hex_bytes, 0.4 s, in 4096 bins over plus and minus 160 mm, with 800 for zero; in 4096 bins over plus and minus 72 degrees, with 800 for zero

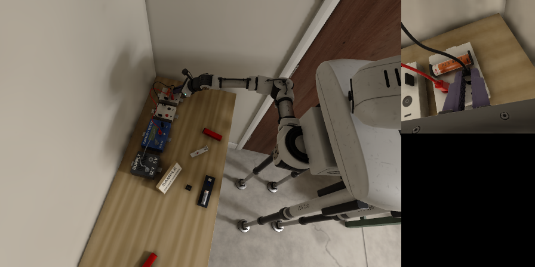R -59 978 769, -70 66 25, 34 1 94, 11. Base. Camera 1036, 7 89 45, 100 -8 0

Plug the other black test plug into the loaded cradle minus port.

77E7FD8987FF7EF7FEFFF800800800
